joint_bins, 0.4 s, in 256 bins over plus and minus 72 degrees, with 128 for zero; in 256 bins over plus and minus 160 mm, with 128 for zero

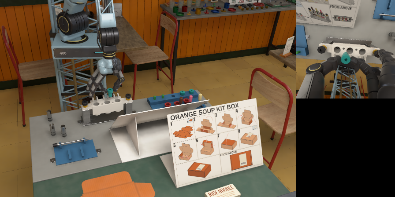R joints -47 21 -23 129 14 32 86, 493 209 974, 0 -1 -100, 28 -96 1, 24, tips 0 -25 176, 30 103 172, 0 23 178, -30 103 172. Torso joints 527. Base. Camera 1815 248 1786, -83 10 -55, 9 99 3

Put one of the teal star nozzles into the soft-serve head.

135 136 132 129 134 120 122 15 128 130 127 128 127 129 128 126 127 128 127 128 128 128 128 128
